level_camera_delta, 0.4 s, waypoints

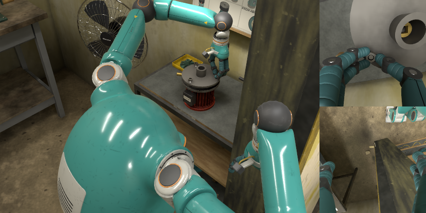R 218 723 508, 0 100 0, -53 0 85, 126, tips 0 -75 146, 12 74 147, -12 74 147. L 214 847 1158, -1 100 0, -49 -1 87, 8, tips 0 12 145, 12 -13 146, -12 -12 146. Base. Camera 1024, -2 66 75, 100 3 0

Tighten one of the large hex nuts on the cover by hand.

R500500500 L504500500499607500492t500492497i500506498m500504499 B500500500
